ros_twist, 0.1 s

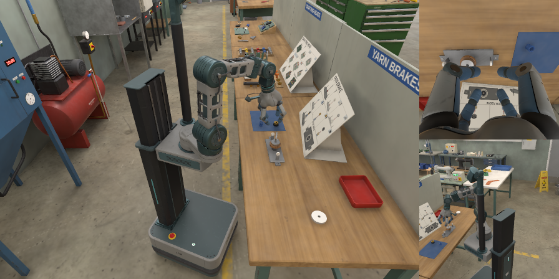R 404 192 156, 20 13 -97, 39 90 21, 56, tips 0 -38 157, 37 0 157, 0 37 158, -38 0 158. Base. Camera 561 -870 827, -34 72 -61, 92 40 -4

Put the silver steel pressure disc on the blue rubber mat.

twist: {linear: {x: 0.100, y: -0.157, z: -0.015}, angular: {x: -0.35, y: 0.58, z: -0.03}}
gripper: {position: 0.057}
thumb: {thumb_x: 0.000, thumb_y: 0.000, thumb_z: 0.000}
index: {index_x: 0.000, index_y: 0.000, index_z: 0.000}
middle: {middle_x: 0.000, middle_y: 0.000, middle_z: 0.000}
ring: {ring_x: 0.000, ring_y: 0.000, ring_z: 0.000}
cmd_vel: {linear: {x: 0.000, y: 0.000}, angular: {z: 0.00}}
